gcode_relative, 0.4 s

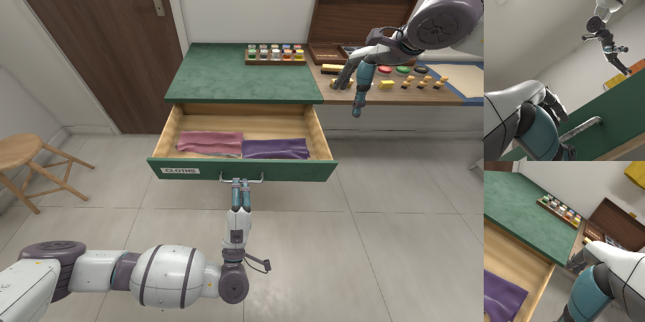R 735 -304 922, -2 0 -100, 100 0 -2, 119, tips 21 -13 152, 30 130 154, 6 130 154. L 533 6 712, 99 0 -15, -15 -1 -99, 43, tips 21 -26 153, 30 -90 155, 6 -90 155. Base. Camera 253 1 1222, 62 1 -79, 2 -100 0

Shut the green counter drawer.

T2 G91 G1 X25.3 Y0.0 Z-0.2 A-0.1 B0.3 C0.6 S43.8
